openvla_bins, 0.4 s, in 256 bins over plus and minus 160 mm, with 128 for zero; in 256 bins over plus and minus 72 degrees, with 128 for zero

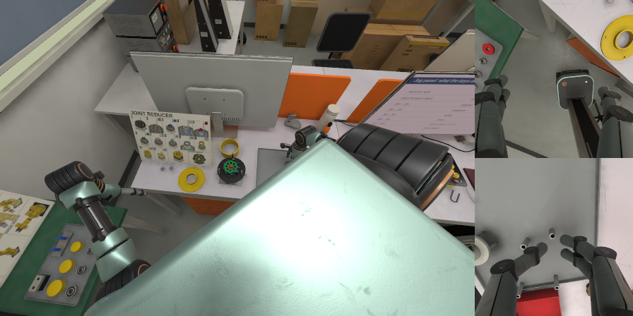R 288 7 929, -2 43 90, 20 -88 43, 18, tips 0 -18 146, 12 17 146, -12 17 147. L -431 169 644, 0 49 87, 88 -41 23, 126, tips 0 75 145, 12 -74 147, -12 -74 147. Base. Camera 886, 0 -49 -87

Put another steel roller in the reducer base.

127 138 145 128 128 128 35 128 128 128 128 128 128 128 128 128 128 128 128 128 128 128 255 128 128 128 128 128 128 128 128 128 128 128 128
